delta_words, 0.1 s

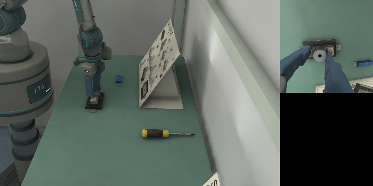R -172 718 1177, 4 99 9, 35 -10 93, 46. Camera 1601, 1 53 85, 100 -3 0

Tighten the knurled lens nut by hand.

R right 1 up 6 away 1
